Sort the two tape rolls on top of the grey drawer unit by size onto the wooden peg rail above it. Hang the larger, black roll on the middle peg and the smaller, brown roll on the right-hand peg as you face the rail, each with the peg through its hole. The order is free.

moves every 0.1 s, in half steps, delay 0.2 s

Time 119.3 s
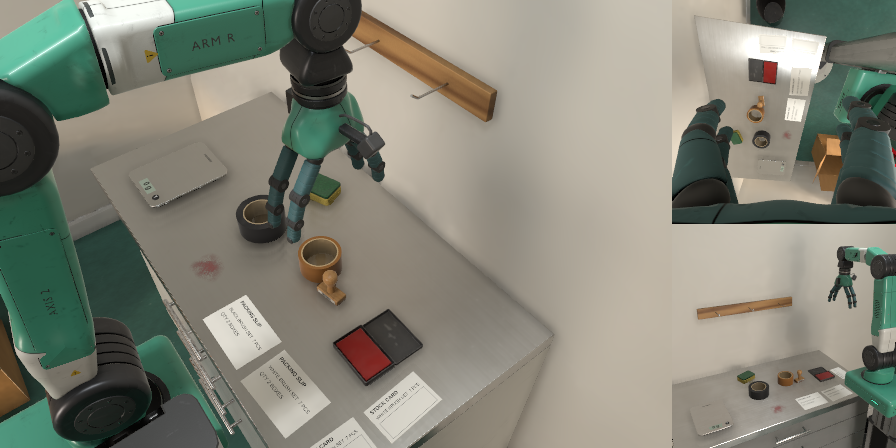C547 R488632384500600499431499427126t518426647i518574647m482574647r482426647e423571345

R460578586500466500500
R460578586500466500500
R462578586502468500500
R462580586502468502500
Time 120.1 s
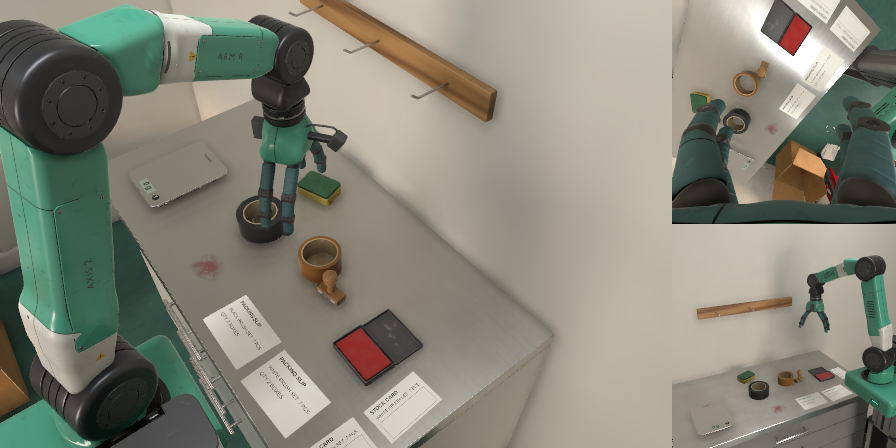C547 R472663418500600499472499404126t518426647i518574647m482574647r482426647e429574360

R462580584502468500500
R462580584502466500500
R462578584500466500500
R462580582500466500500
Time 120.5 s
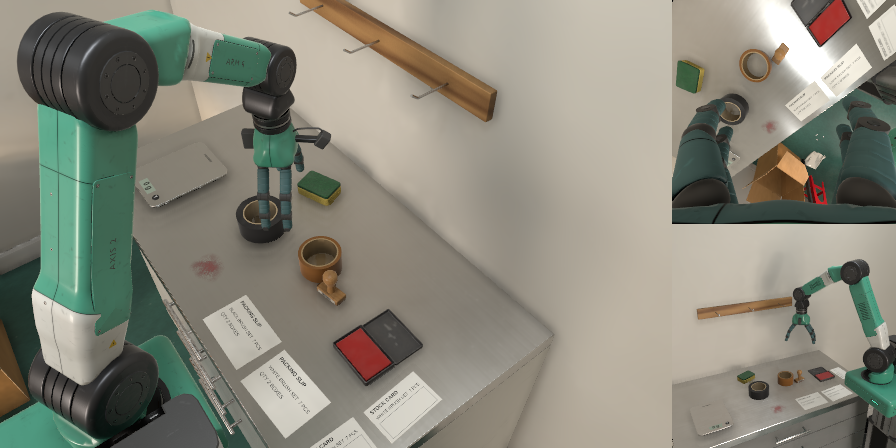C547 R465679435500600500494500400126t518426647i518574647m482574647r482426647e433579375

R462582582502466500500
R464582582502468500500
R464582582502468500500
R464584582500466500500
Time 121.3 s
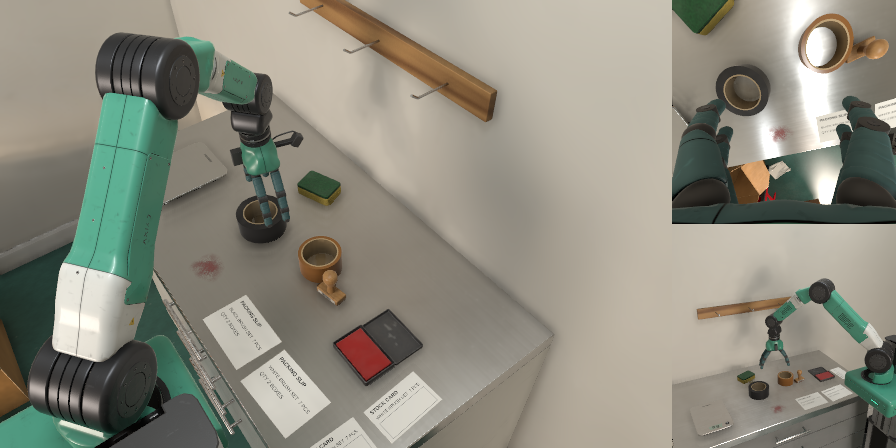C547 R450712468500600500540499408126t518426647i518574647m482574647r482426647e433602408

R466584572502476500500
R474568558502484500500
R482550542500492500500
R490528524
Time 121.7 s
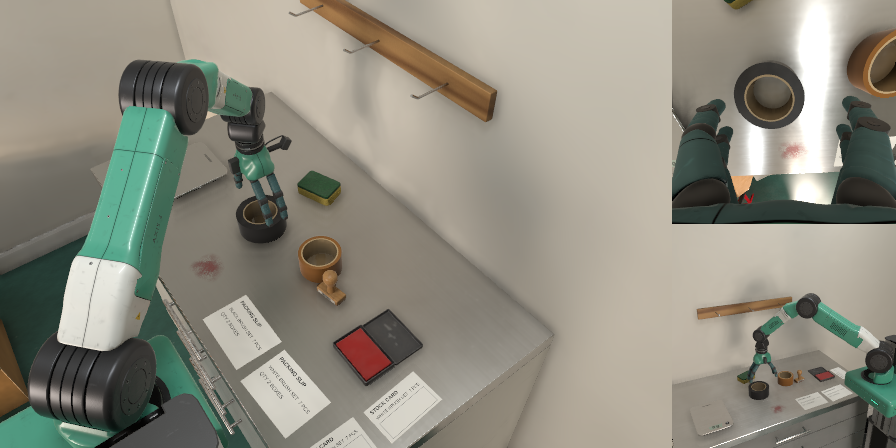C547 R443729483500600500557500418126t518426647i518574647m482574647r482426647e431619422

hold
R498500502502500500500
hold
hold
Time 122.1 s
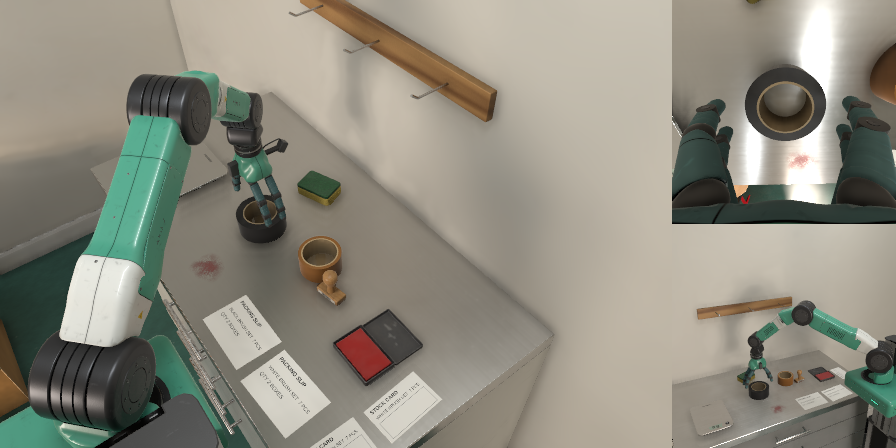C547 R441734487500600499559500419126t518426647i518574647m482574647r482426647e430628427

R498510498
R494520494
R494536494
R494546496500498500500t500502500i500499500m500499500r500501500
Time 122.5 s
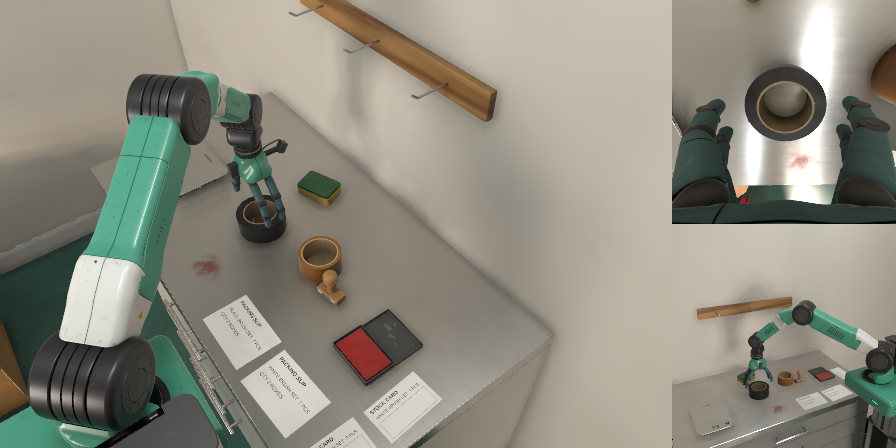C547 R441735487500600500559500419126t518426647i518574647m482574647r482426647e429627427

R498550498t500506502i500491503m500491503r500509503
R498542500t500502500i500498500m500498500r500502500
R500530500t500506502i500490503m500490503r500510503
R500518500t500498499i500503499m500503499r500497499
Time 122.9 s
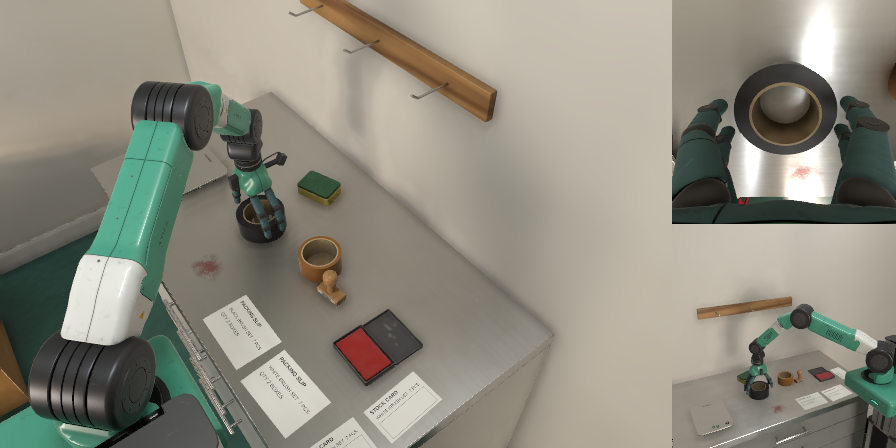C547 R440744486500600500560500420124t518430648i518569648m482569648r482431648e429632429

Rt500504501i500493502m500493502r500507502
R500502500t500497499i500505498m500505498r500495498
Rt500498499
hold
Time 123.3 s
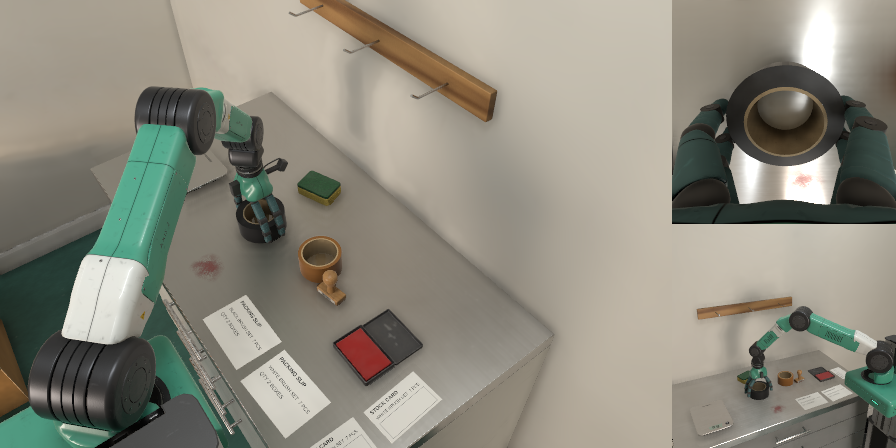C547 R440747486500600500560500420118t518432648i518566649m482566649r482434649e429635430

hold
Rt500506499i500497499m500497499r500503499
Rt500506500
Rt500505500i500496500m500496500r500504500
Rt500503500i500495500m500495500r500505500
Rt500502500i500495500m500495500r500505500
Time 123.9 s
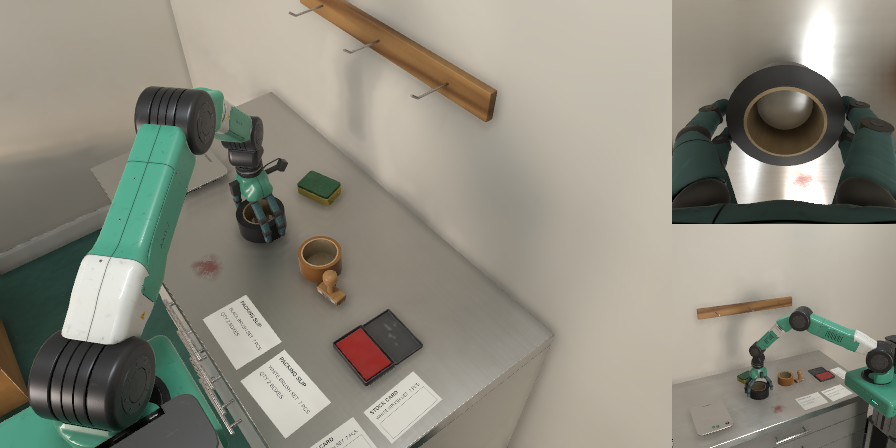C547 R440747486500600500559500420116t518435647i518567647m482567647r482433647e429635430

Ri500495500m500495500r500504500
Rt500502500i500495500m500496500r500504500
Ri500501500m500496500r500504500
Rt500503500m500496500r500504500
Rt500498500m500495500r500499500
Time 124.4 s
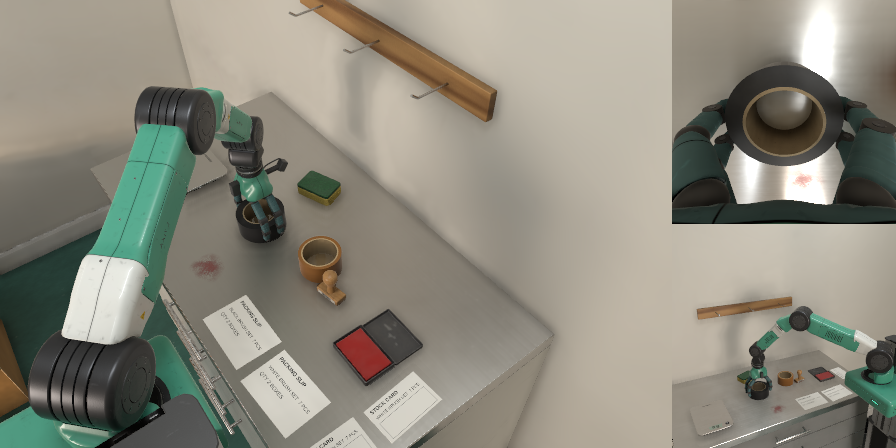C547 R440747486500600500559500420109t518437647i518562647m482561647r482439647e429635430

Rt500510502i500482502m500483502r500516502
Rt500523502i500463501m500466500r500534500
Rt500534499i500451496m500453495r500549495
Rt500533499
R500492500i500452495m500453494
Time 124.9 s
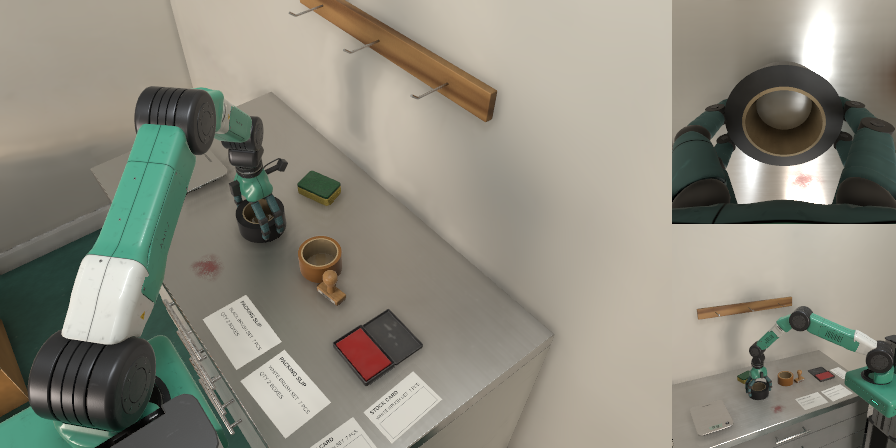C547 R440747486500600500559500420104t519440647i518560647m482557647r482443647e429635430

R500476500i500451495
R500452500
R500430500
R500424500
R500440500
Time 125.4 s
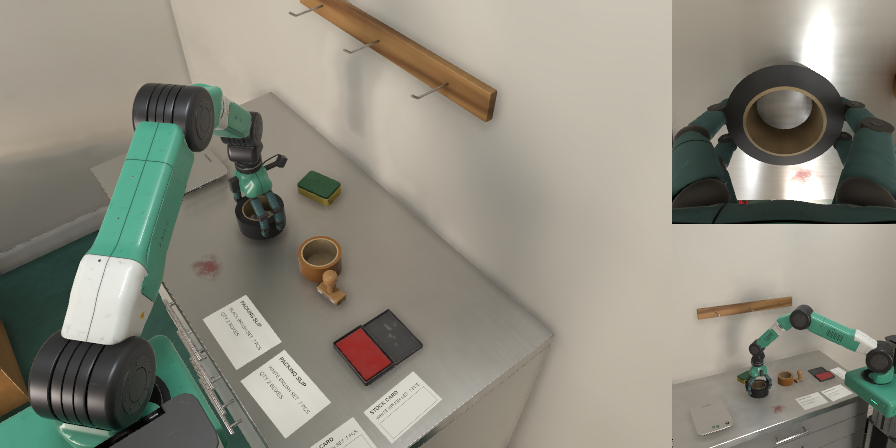C547 R440743486500600500559500420103t520441647i518560647m482557647r482443647e429632429

R500464500
hold
hold
hold
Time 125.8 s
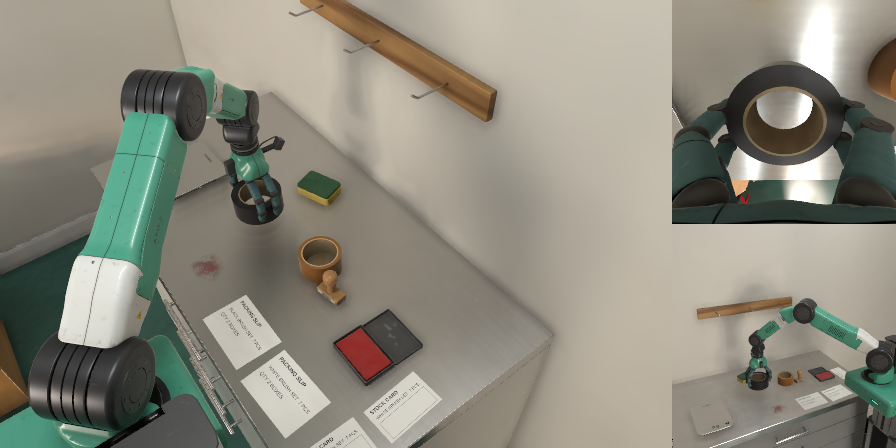C547 R440731486500600500559500420103t520441647i518560647m482557647r482443647e429624426

R502482498504500500500
R504464498510498502500
R508448498520496504500
R510444496530492504500
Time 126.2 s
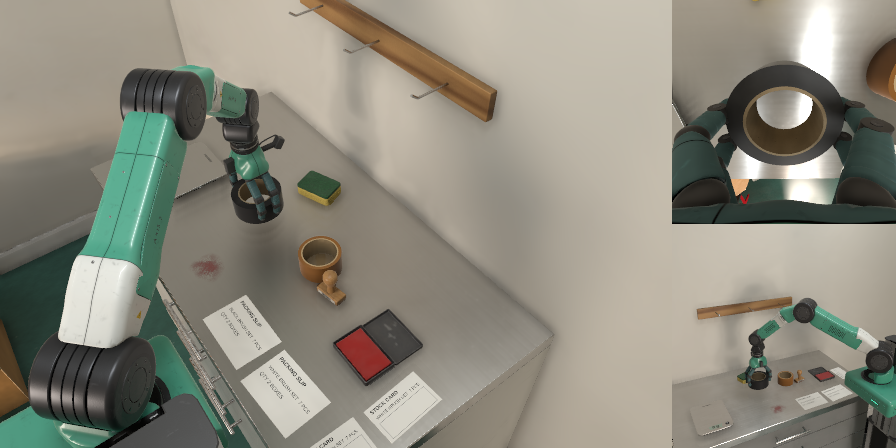C547 R440730486500600501560501420103t520441647i518560647m482557647r482443647e429623425

R514442496536492500500
R518442496538492496500
R520444496538494490500
R522444496536494486500
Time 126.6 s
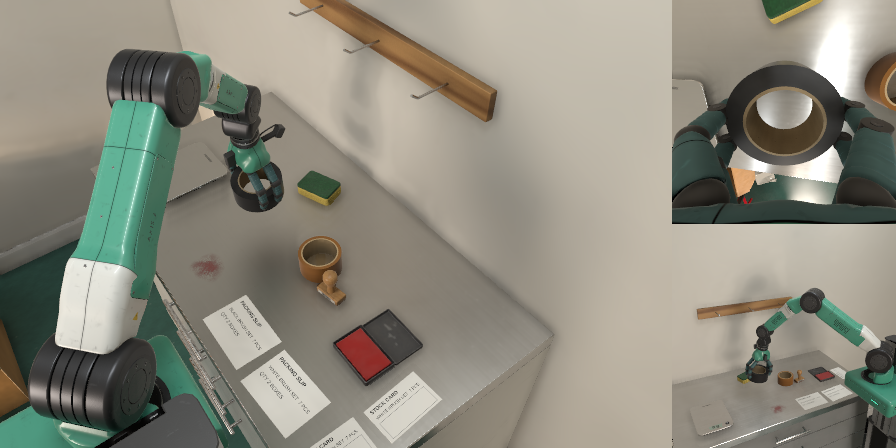C547 R441720486498598519563516424103t520441647i518560647m482557647r482443647e430611417

R524446496534496482500
R526446498534498480500t498531499i501451495m501453494r501545494
R528446498532500476500i501451495m501453494r501545494
R528448498530500474500i501451495m501453494r501545494
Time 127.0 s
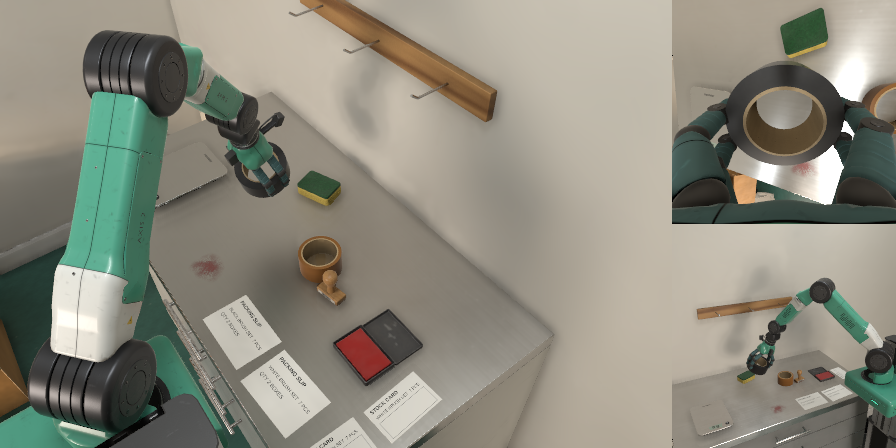C547 R446708487505590543568529432103t520441647i518560647m482557647r482443647e430599407

R528450498530500474500i501451495m501453494r501545494
R530450500530502474500i501451495m501453494r501545494
R532450500530502472500i501451495m501453494r501545494
R532450500528504470500i501451495m501453494r501545494
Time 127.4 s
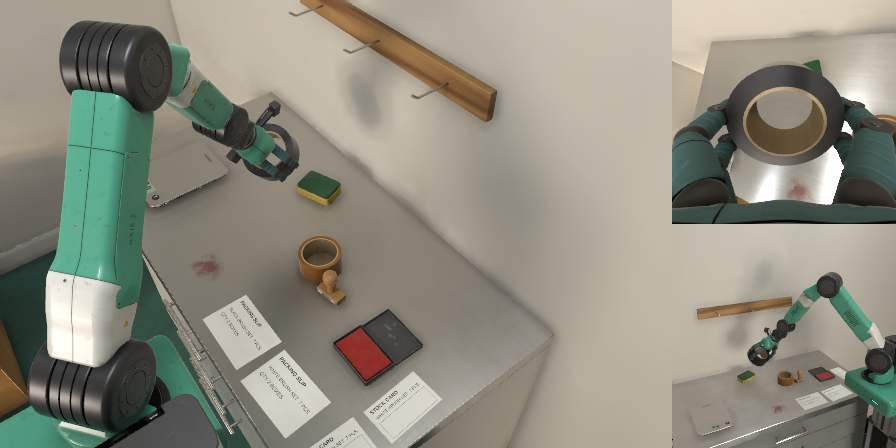C547 R452698487518577561573531439103t519441647i518560647m482557647r482444647e428593400

R530452502524508470500i501451495m501453494r501545494
R530452504522510468500i501451495m501453494r501545494
R532454504522512468500i501451495m501453494r501545494
R532454504520514468500i501451495m501453494r501545494
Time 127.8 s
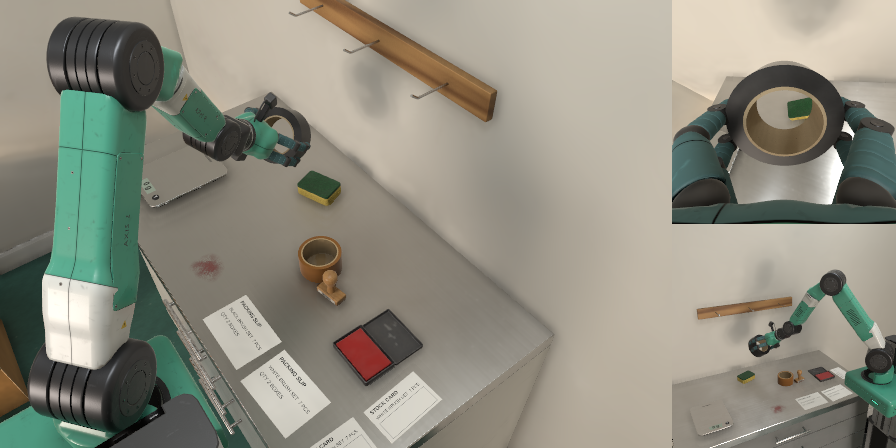C547 R459687487534559574577528443103t519441647i518560647m482557647r482444647e427590397

R532454504518516468500i501451495m501453494r501545494
R532454506516518466500i501451495m501453494r501545494
R532454506514518466500i502451495m501453494r502545494
R532452508514520468500i502451495m502453494r502545494
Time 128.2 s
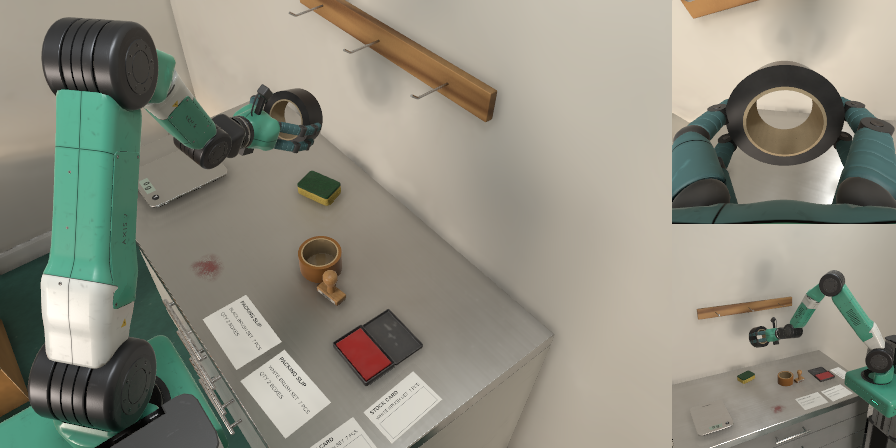C547 R466678488551539577577518439103t519441647i518560647m482557647r482444647e425591398

R532452508512522470500i502451495m502453494r502545494
R532450510512524470500i502451495m502453494r502545494
R532450512510526472500i502451495m502453494r502545494
R530450514508524474500i502451495m502453494r502545494
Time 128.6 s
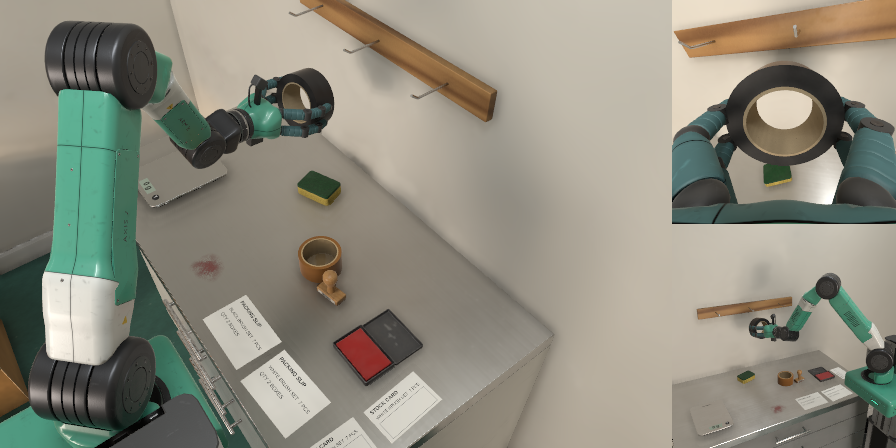C547 R473668490568519571571508430103t519441647i518560647m482557647r482444647e423594402

R526456512504516484500i502451495m502453494r502545494
R520464510502508492500i502451495m502453494r502545494
R512476506i502451495m502453494r502545494
Ri502451495m502453494r502545494
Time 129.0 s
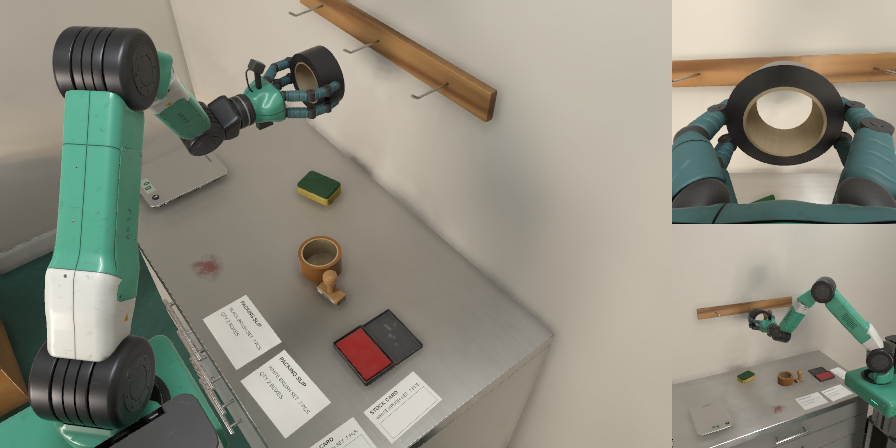C547 R479658492580503560560501420103t519441647i518560647m482557647r482444647e422597407

Ri502451495m502453494r502545494
Ri502451495m502453494r502545494
Ri502451495m502453494r502545494
R504500504i502451495m502453494r502545494
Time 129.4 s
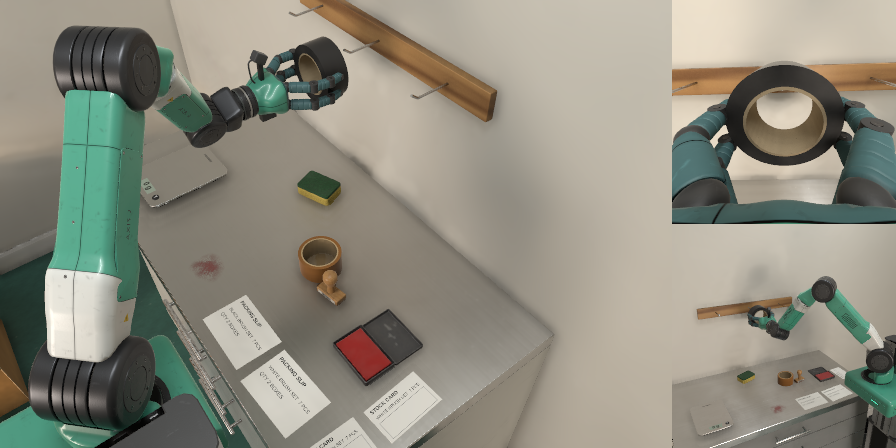C547 R480655493581502559559500419103t519441647i518560647m482557647r482444647e423597406

R512500514i502451495m502453494r502545494
R526500528500502500500i502451495m502453494r502545494
R542500542500504500500i502451495m502453494r502545494
R554502550i502451495m502453494r502545494
R562500550500502500500i502451495m502453494r502545494
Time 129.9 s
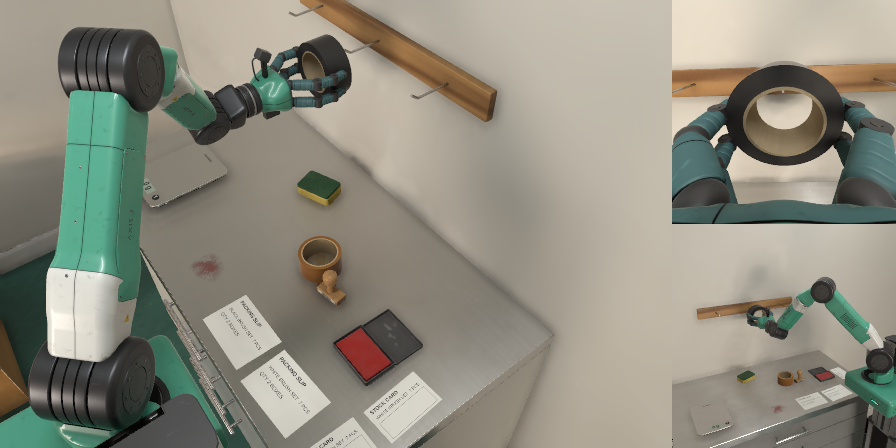C547 R483655495581502559559500419103t519441647i518560647m482557647r482444647e424599408

R564500546i502451495m502453494r502545494
R560500540i502451495m502453494r502545494
R546508532i502451495m502452494r502545494
R532516522i502451495m502452494r502545494
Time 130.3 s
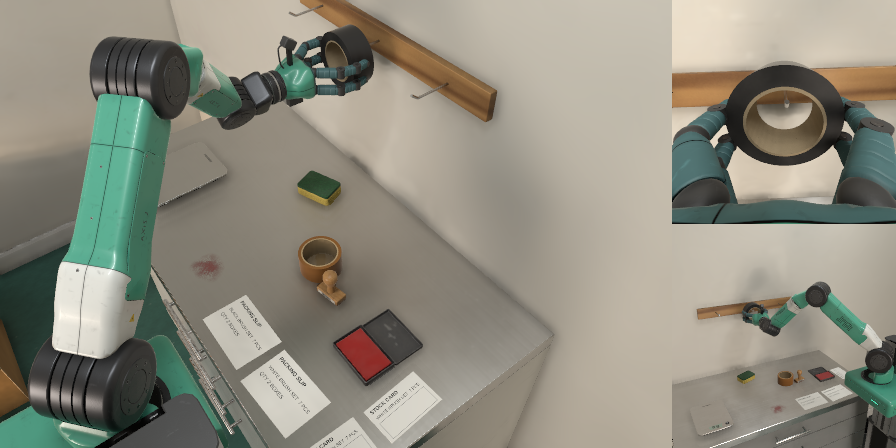C547 R495655505582502557557501418103t519441647i518560647m482557647r482444647e430606413

R516522512i502451495m502452494r502545494
R506526504i502451495m502453494r502545494
R500520500i502451495m502453494r502545494
R500516498i502451495m502452494r502545494
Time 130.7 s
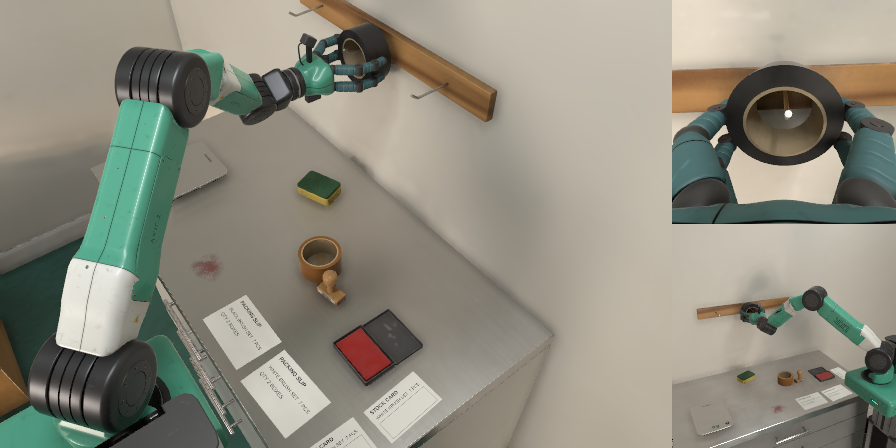C547 R502658510582502557557500418103t519441647i518560647m482557647r482444647e434611416

Ri502451495m502452494r502545494
R500502500i502451495m502452494r502545494
Ri502451495m502452494r502545494
Ri502451495m502452494r502545494
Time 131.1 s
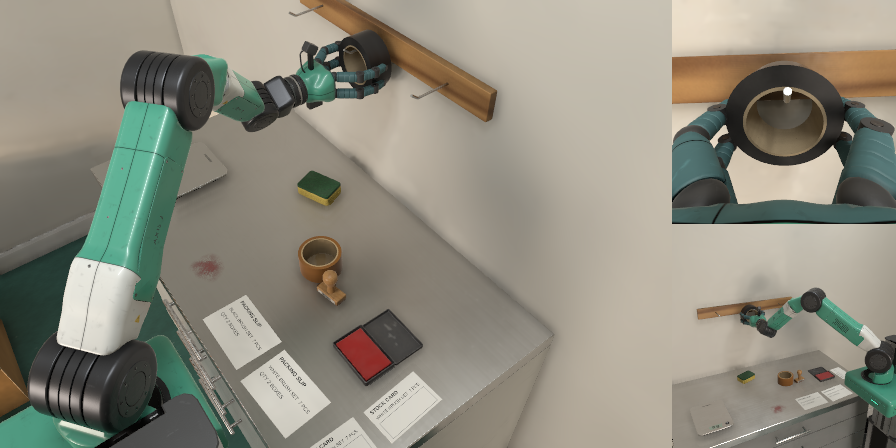C547 R502662510582502557557500418103t519441647i518560647m482557647r482444647e435613417

Ri502451495m502452494r502545494
Rt499524501i502462499m502464498r502534498
Rt500508501i501487502m501488501r501512501
Rt500499500i500501500m500501500r500499500
Rt500497500i500503500m500503500r500497500
Rt500495500i500504500m500504500r500495500
Rt500490500i500512500m500513500r500486500
Ri500510500m500514499r500487499
Rt499494500i500504500m500508500r500493500
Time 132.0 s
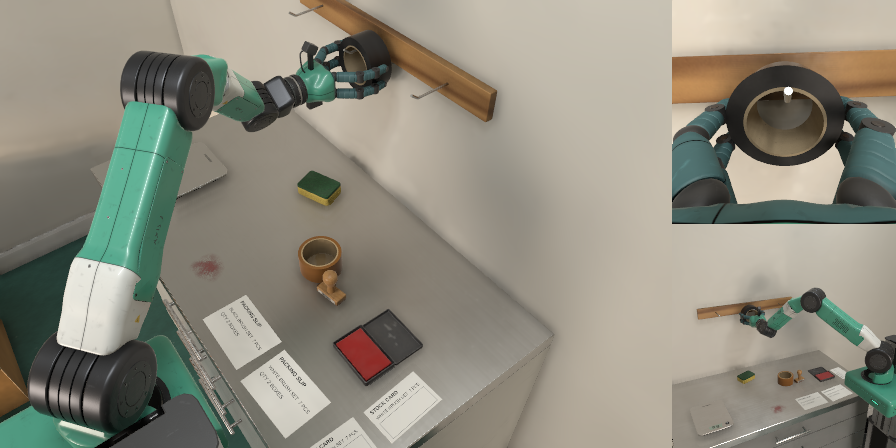C547 R502662510582502557557500418111t519437647i518564647m482561647r482440647e435613418

Rm500501500r500499500
Ri500498500
R498502498t500498500i500501500m500501500r500498500
R492502492
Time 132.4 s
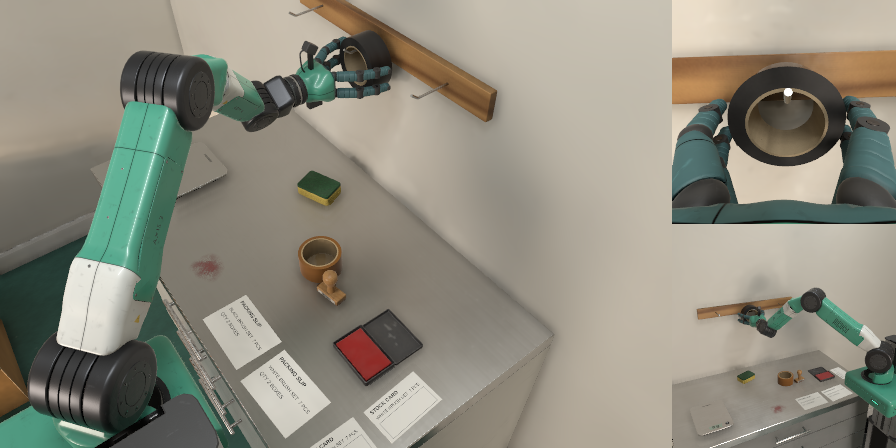C547 R502662510582502557557500418126t518428647i518572647m482573647r482428647e435613418

R480500486t500499500m500501500
R462498474
R446500462
R440500458
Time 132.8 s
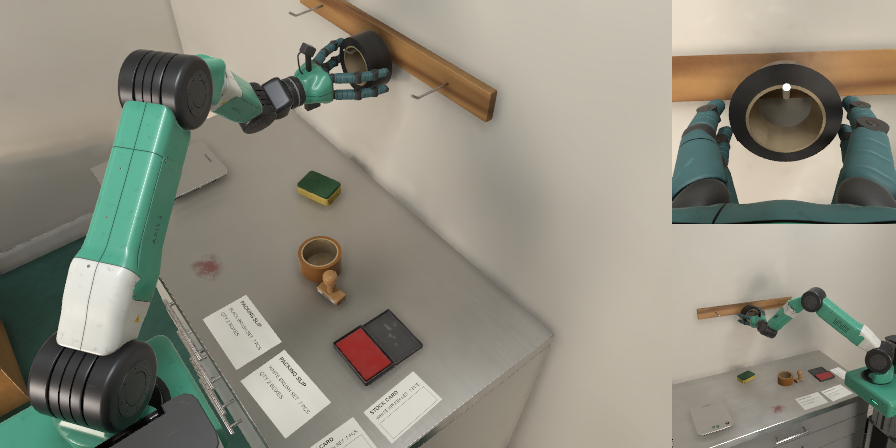C547 R500662509582502557557500418126t518426647i518574647m482574646r482426647e434612417

R444500460
R456500470
R472500482
R488500492
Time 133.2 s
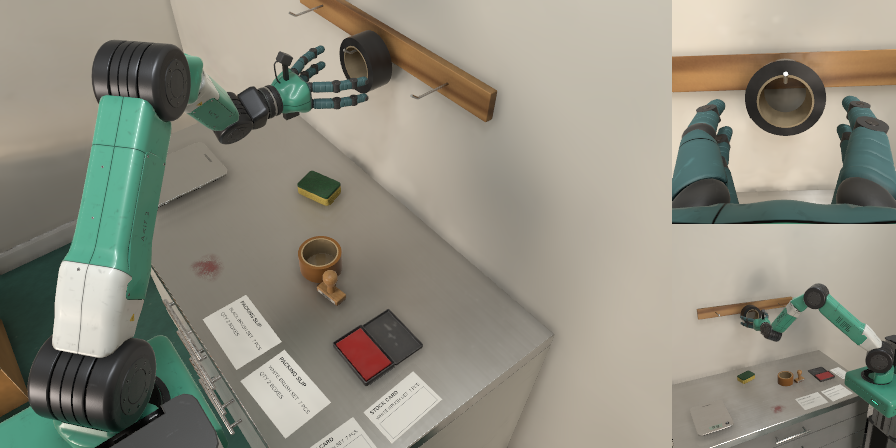C547 R489662501582502558558500418126t518426647i518574647m482574647r482426647e428606414

hold
hold
hold
R496520496496498500500t500505500i500495500m500495500r500505500
